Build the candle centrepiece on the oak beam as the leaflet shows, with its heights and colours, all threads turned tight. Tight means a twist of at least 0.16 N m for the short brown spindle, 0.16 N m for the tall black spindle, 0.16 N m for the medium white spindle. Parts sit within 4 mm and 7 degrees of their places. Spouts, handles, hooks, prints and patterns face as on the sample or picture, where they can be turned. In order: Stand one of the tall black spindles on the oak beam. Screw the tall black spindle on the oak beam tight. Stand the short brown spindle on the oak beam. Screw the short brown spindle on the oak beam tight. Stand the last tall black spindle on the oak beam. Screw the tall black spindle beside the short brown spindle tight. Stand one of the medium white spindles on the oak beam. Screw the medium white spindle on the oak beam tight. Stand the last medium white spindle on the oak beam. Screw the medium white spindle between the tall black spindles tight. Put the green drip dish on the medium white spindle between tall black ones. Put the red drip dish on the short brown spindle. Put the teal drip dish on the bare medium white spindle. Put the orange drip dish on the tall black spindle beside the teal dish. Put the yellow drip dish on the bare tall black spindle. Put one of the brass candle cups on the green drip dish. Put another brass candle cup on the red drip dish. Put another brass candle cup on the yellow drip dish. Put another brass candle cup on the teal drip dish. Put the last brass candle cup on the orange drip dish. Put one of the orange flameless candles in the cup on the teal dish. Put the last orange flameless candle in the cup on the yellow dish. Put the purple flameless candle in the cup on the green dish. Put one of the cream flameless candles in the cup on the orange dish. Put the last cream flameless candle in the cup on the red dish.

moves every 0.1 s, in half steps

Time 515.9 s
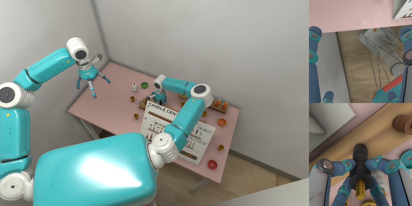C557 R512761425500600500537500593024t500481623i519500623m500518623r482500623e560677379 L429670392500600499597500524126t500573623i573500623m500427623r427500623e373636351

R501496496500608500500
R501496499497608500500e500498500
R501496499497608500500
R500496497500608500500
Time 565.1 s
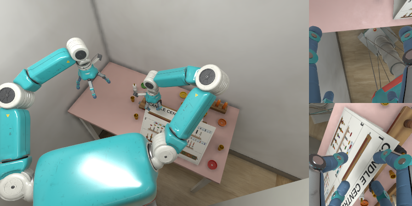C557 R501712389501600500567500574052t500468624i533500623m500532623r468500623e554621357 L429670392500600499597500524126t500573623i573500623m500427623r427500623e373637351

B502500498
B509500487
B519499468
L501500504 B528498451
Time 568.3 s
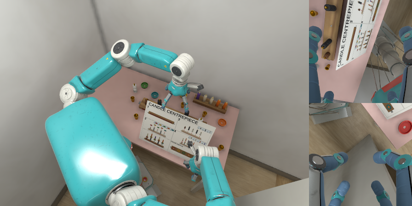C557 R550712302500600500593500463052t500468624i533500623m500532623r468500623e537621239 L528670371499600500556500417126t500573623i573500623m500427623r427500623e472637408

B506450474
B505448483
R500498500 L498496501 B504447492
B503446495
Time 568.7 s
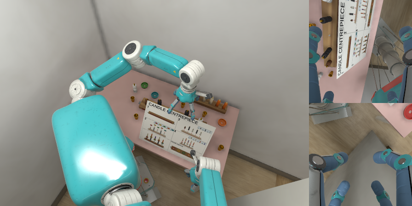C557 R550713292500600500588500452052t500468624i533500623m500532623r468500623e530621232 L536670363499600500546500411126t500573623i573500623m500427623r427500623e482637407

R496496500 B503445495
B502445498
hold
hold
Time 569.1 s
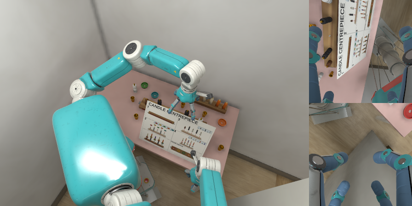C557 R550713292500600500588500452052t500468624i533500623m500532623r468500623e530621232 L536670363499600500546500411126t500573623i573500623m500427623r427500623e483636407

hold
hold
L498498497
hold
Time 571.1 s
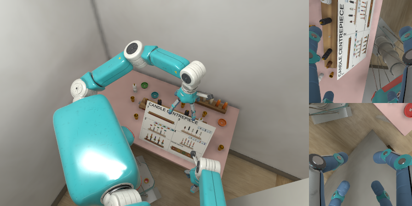C557 R549713291500600500587500451052t500468624i533500623m500532623r468500623e529621231 L536670362499600500545500411126t500573623i573500623m500427623r427500623e484637407

E597491
E566494
R500498500
hold
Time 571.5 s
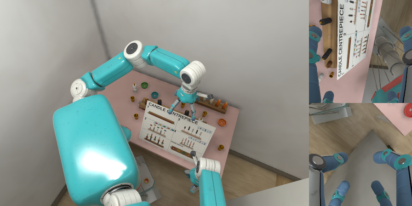C557 R549713291500600500587500451052t500468624i533500623m500532623r468500623e529621231 L536670362499600500545500411126t500573623i573500623m500427623r427500623e484637407

hold
hold
hold
hold
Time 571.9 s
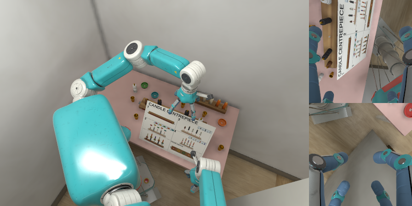C557 R549713291500600500587500451052t500468624i533500623m500532623r468500623e529621231 L536670362499600500545500411126t500573623i573500623m500427623r427500623e484637407

hold
L485506521500490500500t500493500i493500500m500507500r507500500
L469518547500482500500t500488500i488500500m500512500r512500500
L456536567500474500500t500489500i489500500m500511500r512500500
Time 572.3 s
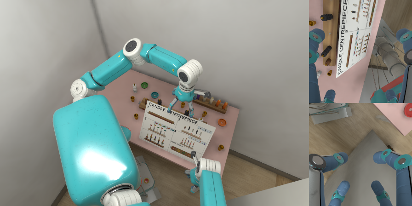C557 R549713290500600500587500451052t500468624i533500623m500532623r468500623e529621231 L533672366499600500551500414119t500566624i566500624m500434624r434500624e482637413

L450550576500468500500t500491500i489500500m500511500r511500500
L449556578500466500500t500494500i489500500m500511500r511500500
L449558578500466500500t500495500i489500500m500511500r511500500
L448560576500466500500t500495500i489500500m500511500r511500500
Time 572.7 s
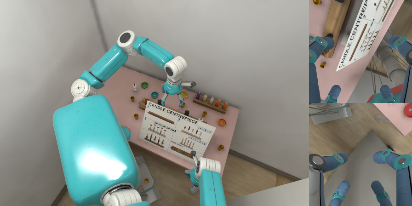C557 R549713291500600500587500451052t500468624i533500623m500532623r468500623e529621231 L524683381500600500568500427098t500557624i555500624m500445624r446500624e472642433

L448560576500466500500t500494500i489500500m500511500r511500500
L450560576500466500500t500493500i489500500m500511500r511500500
L450560576500466500500t500492500i489500500m500511500r511500500
L449560578500468500500t500491500i495500500m500505500r505500500e427522555
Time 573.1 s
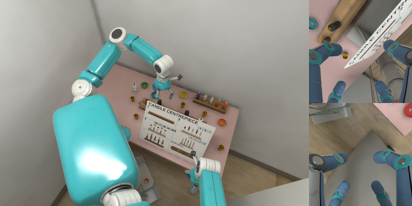C557 R549713291500600500587500451052t500468624i533500623m500532623r468500623e529621231 L512699400500600500586500449076t500548624i541500624m500459624r460500624e458649448

L449562578500468500500t500491500i495500500m500505500r505500500
L450560576500466500500t500490500
L450560576500466500500t500493499i486500497m500514497r514500497
L450560576500466500500t500497500i499500500m500501500r501500500
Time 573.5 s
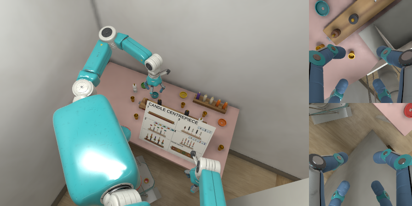C557 R549713291500600500587500451052t500468624i533500623m500532623r468500623e529621231 L501712417500600500596500473058t500537623i534500623m500466623r466500623e441654458

L450562576500466500500t500498500
L450560576500468500500t500499500i505500501m500495501
L451562577500466500500r497500500
L450562576500466500500
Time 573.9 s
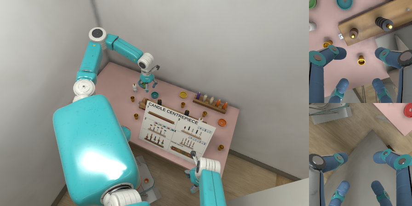C557 R549713291500600500587500451052t500468624i533500623m500532623r468500623e529621231 L490726434500600499600500498057t500536623i535500623m500465623r465500623e425660463

L451562577500466500500
L451560577500466500500e447510502
L450560576500466500500e452506499
L450560576502466499500
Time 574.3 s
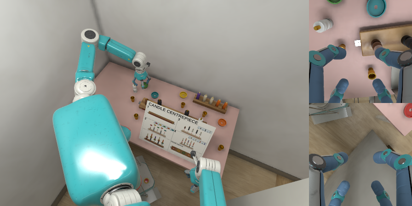C557 R549712291500600500587500451052t500468624i533500623m500532623r468500623e529621231 L479741451500600499597500524057t500535623i535500623m500465623r464500623e413662464

L450562576502468499500
L450562576500468500500
L452560575500468500500
L459550564500472500500
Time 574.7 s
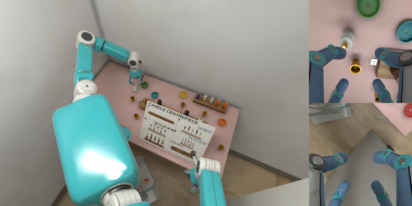C557 R549713291500600500587500451052t500468624i533500623m500532623r468500623e529621231 L469754467500600500588500547057t500535623i535500623m500465623r464500623e406665463

L466540550500476500500
L481520529
L495504509
hold
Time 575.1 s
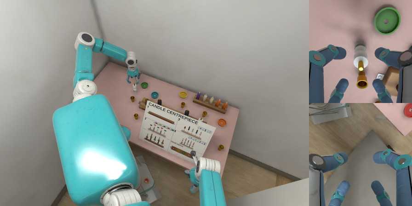C557 R549713291500600500587500451052t500468624i533500623m500532623r468500623e529621231 L464760474500600500583500556057t500535623i535500623m500465623r464500623e404667463

hold
hold
hold
L499496498
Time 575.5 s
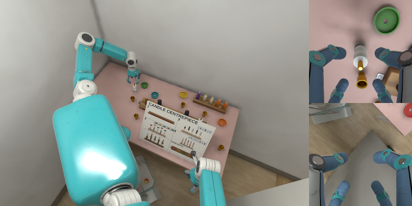C557 R549713291500600500587500451052t500468624i533500623m500532623r468500623e529621231 L464760474500600500583500556057t500535623i535500623m500465623r464500623e405667463

L499494498
hold
L499496498500498500500
hold
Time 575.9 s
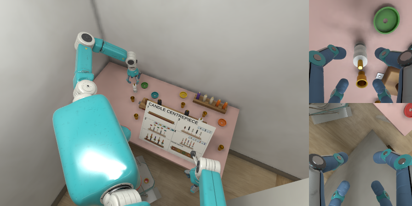C557 R549713291500600500587500451052t500468624i533500623m500532623r468500623e529621231 L464760474500600500583500556057t500535623i535500623m500465623r464500623e404667463

L500498500
L498504494t500495500i495500500m500505500r505500500
L495512483
L494524479t500495500i494500500m500506500r505500500
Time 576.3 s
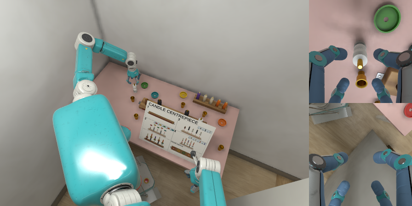C557 R549713291500600500587500451052t500468624i533500623m500532623r468500623e529621231 L464761472500600500582500557051t500532623i532500623m500468623r467500623e405667463

L496538484t500495500i494500500m500506500r505500500
L496548491t500495500i494500500m500506500r505500500
L499550496t500495500i494500500m500506500r505500500
L497542499t500495500i494500500m500506500r505500500e523518504
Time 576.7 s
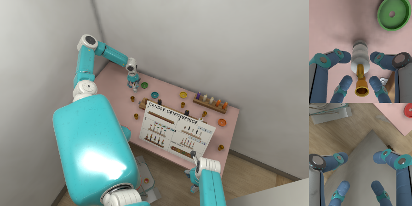C557 R549713291500600500587500451052t500468624i533500623m500532623r468500623e529621231 L464771470500600500582500557039t500526623i526500623m500474623r473500623e407672464

L499530498t500495500i494500500m500506500r505500500e516510502
L500514500t500495500i494500500m500506500r505500500
Lt500495500i494500500m500506500r505500500
L498500501t500495500i494500500m500506500r505500500
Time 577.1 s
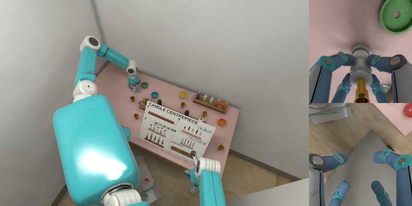C557 R549712291500600500587500451052t500468624i533500623m500532623r468500623e529622231 L464776470500600500582500557028t500521623i520500624m500480624r478500623e410674465

Lt500500499i499500499m500501499r505500500
Lt500495498i493500497m500507497r505500498
Lt500487494i481500490m500518490r516500492
Lt500484492i476500487m500523487r521500488
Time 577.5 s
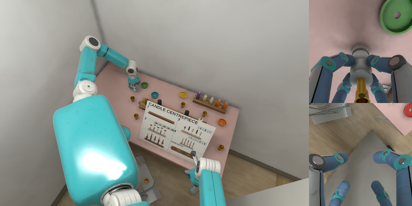C557 R549713291500600500587500451052t500468624i533500623m500532623r468500623e529622231 L464776470500600500582500557025t500520623i519500623m500481623r480500623e410674465

Li478500488m500522488r520500489
hold
L508486499500498500500t500485493
L523468497500492500500
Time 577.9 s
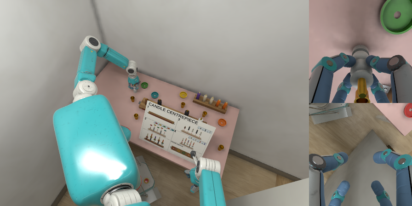C557 R549713291500600500587500451052t500468624i533500623m500532623r468500623e529622231 L464775470500600500582500557024t500519623i518500623m500482623r480500623e410674465

L548458496500484500500
L580460494500476500500
L598468493500472500500
L605474493500470500500
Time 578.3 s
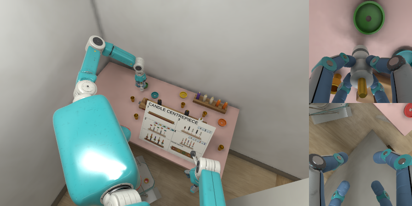C557 R549712291500600500587500451052t500468624i533500623m500532623r468500623e529622231 L477768469500600500574500568024t500519623i518500623m500482623r480500623e419674465

L603478489500468500500
L602478481500470500500
L600476469502470499500
L591476453501470497500
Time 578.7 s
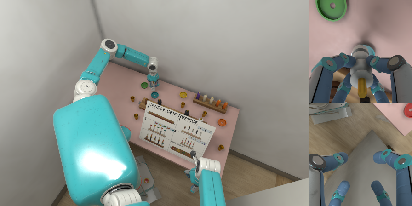C557 R549713291500600500587500451052t500468624i533500623m500532623r468500623e529622231 L502763465500600500554500584024t500519623i518500623m500482623r480500623e437678463

L583476439499470498500m500520490
L573476428500470500500e573496473
L565476419500468500500
L557476411500468500500
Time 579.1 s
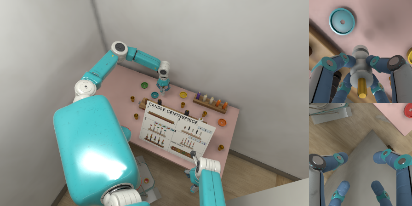C557 R549713291500600500587500451052t500468624i533500623m500532623r468500623e528622231 L519759450500600500533500594024t500519623i518500623m500482623r480500623e452678457

L551476407499470498500
L544478405499470498500
L542478404500470500500
L538478401500470500500
